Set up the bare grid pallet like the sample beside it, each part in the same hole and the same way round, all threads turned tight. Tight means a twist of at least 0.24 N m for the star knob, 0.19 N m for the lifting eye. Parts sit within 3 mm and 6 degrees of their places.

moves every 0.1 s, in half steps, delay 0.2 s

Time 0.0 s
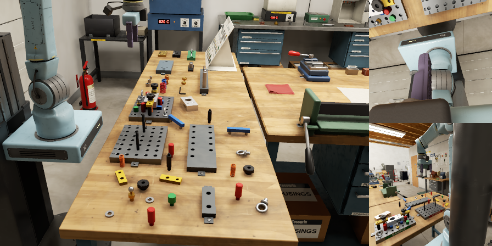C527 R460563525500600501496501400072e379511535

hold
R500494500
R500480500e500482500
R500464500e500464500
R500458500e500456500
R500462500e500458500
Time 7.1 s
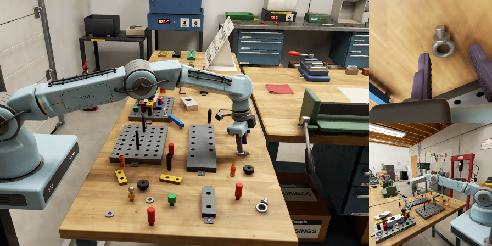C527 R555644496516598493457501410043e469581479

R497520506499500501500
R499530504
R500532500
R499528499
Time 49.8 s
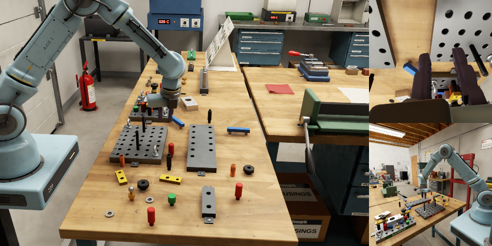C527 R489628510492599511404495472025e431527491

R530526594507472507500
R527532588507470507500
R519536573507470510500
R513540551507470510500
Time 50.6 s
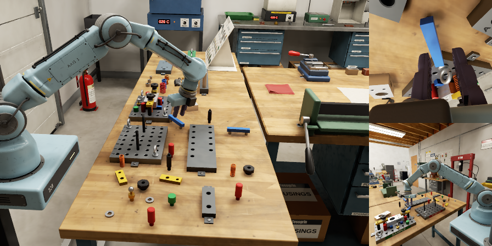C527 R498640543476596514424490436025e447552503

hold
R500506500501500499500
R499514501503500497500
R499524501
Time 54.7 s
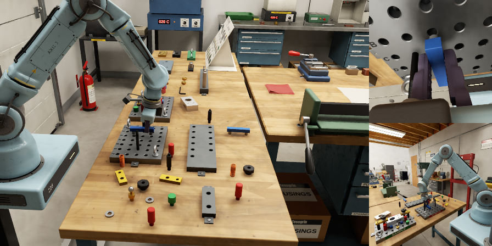C527 R468641514483599501496501400015e433527487

R500508503
R501510501
R500512500
R500510500
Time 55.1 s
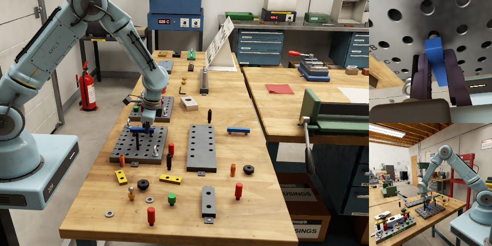C527 R468643515484599501495501400015e433528488

R499510499
R499510499
R500512500
R500510500
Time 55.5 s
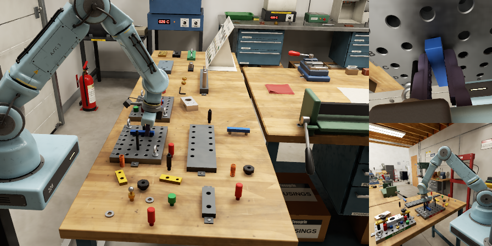C527 R468645514484599501495501400015e435529488

hold
hold
R500502500499500499510
hold
hold
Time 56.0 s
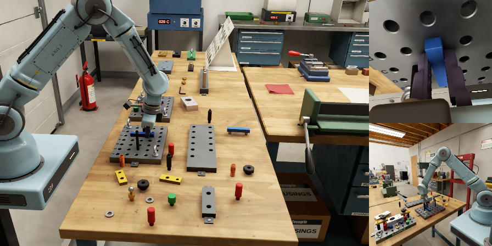C527 R468647514484599501495501400015e436530489

hold
hold
R499498501
R500492503
R501472501
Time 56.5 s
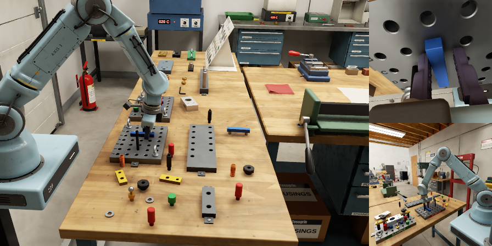C527 R468647514484599501495500400026e436530489

R511454502501500496500
R541448509500502486500
R576454516498502479500
R600466522498502479500
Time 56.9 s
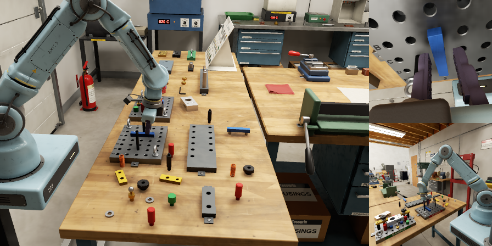C527 R470640515487599501495501400026e433527488

R605480522499502483500
R608488522499500483500
R607494520500500486500
R605496522500502486500
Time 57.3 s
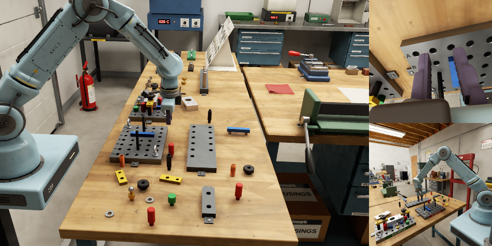C527 R494633520503600500494500400026e436531492

R608500522500502486500
R607504523500500486500
R608508522500500486500
R610510520500502486500
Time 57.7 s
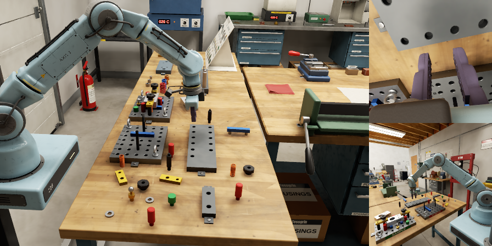C527 R514633524511599499493500400026e443540495

R607514520498502484500
R596520521498500484500
R584522518500500486500
R573526513499502483500
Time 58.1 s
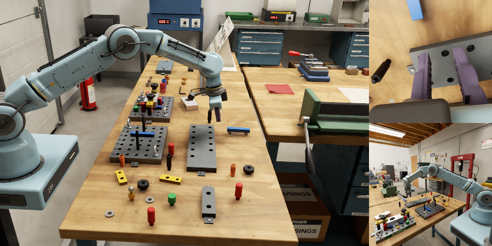C527 R539635529522597498492499400026e456563500

R560536509499502480500
R538534509499500483500
R519518504
hold
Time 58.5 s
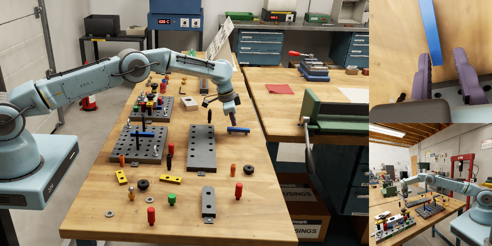C527 R551641531533594497491500400026e460577501

hold
hold
R500510503
R502518504
R500524503
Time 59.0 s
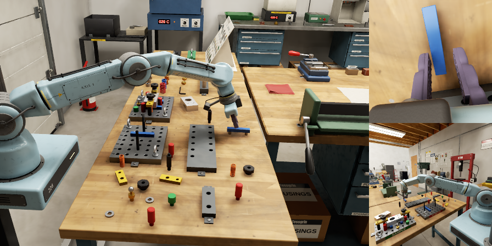C527 R552642532535594497492500400026e461580501

R500522500
R500518497
R501514499
hold
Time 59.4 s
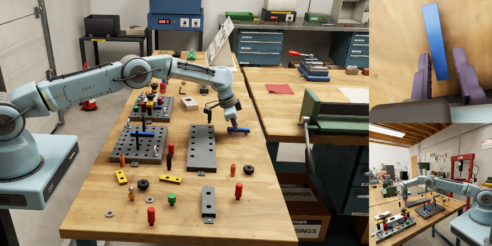C527 R552646532535594497492500400026e461583502

R500502500
R500500500
hold
R500500500500500500474
hold
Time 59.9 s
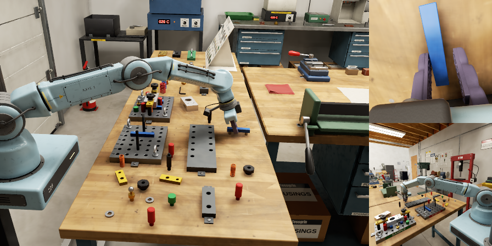C527 R553648532535594497492500400026e462584502

hold
hold
R500496500500496500500
R497482500500478500500
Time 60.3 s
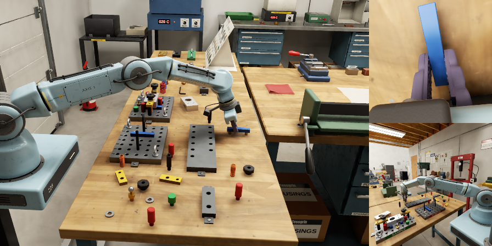C527 R553648532535594497492500400016e462584502

R493466499500458500500
R479456494500442500500
R466454490499432501500
R451454485499428501500
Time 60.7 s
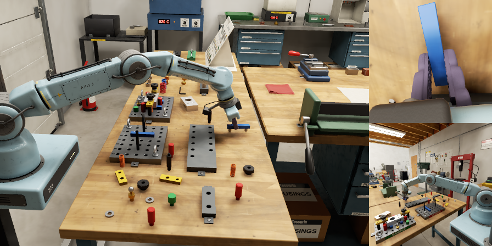C527 R551643531534594506519500402015e461573497

R440456479500428500500
R431458474501430501500
R421458470501430501500
R414462466499428501500
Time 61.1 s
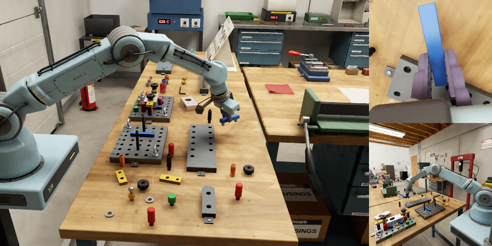C527 R540635528528594521561499421015e459558486

R410466462499428501500
R404470459500428503500
R401470457501430501500
R400474458500430500500
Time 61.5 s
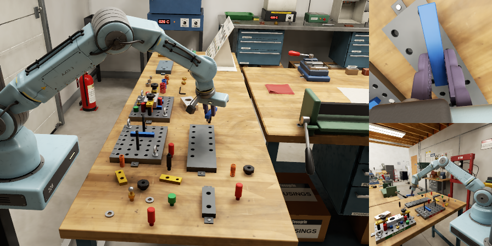C527 R521627521513594532593499464015e454544468

R398478457499428501500
R401484454500428503500
R402486455500428503500
R407492456499428501500
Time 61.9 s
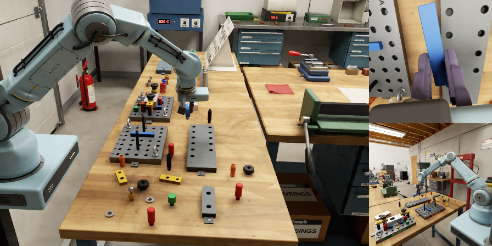C527 R499621512495594533599499516015e447534452

R412496459499430501500
R421502462500430503500
R429508464500430503500
R441514469499428501500
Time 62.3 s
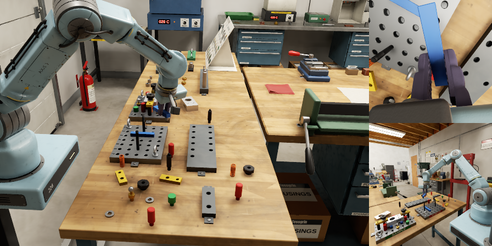C527 R480620503479594526576499565015e440530442

R451520473499428501500
R467526480499430501500
R478536485499434501500
R488558492499456501500
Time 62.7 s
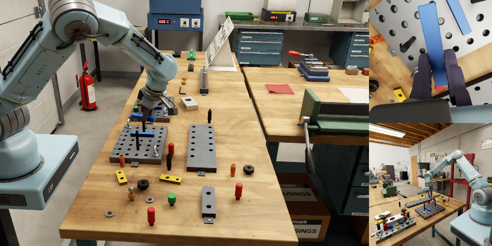C527 R467624496468594509526500597015e441531438

R496576496501480501500e545548501
R500566500501494501500e538544497
R500544500
R500522500
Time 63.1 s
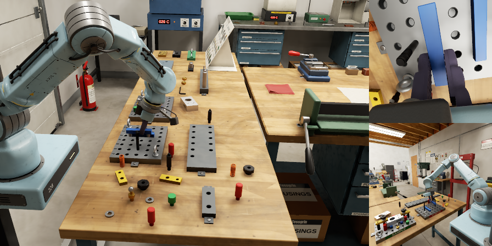C527 R465638495466594502505500600015e449539439

hold
hold
hold
R500500500
R500502500499500501500
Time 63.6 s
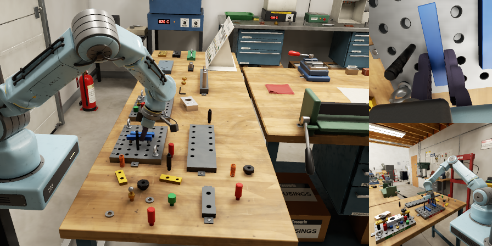C527 R465641495466594502505500600015e450541439

R500506497
R500508497499500501500
R500508497
R500508500
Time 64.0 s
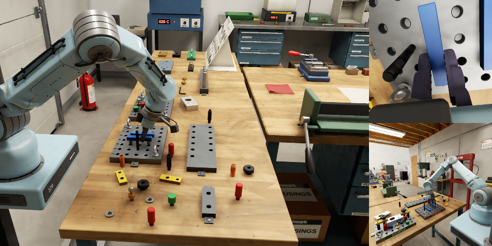C527 R465642495466594501505501600015e451542439

R500508500
R500508500
R500508500
R500508500
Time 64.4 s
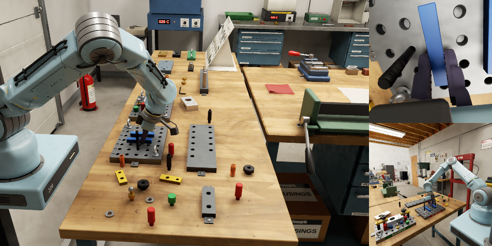C527 R465644494465594501505501600015e452543440

R500508500
R500508500
R500508500
R500506500
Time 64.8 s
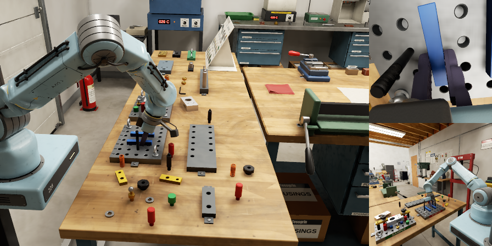C527 R465646494465594501505501600015e453544440

hold
hold
R500500500
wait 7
R500500500500500500510
hold
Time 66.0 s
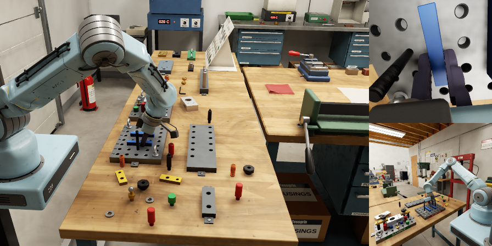C527 R465646494465594501505501600015e453545440

hold
hold
hold
hold
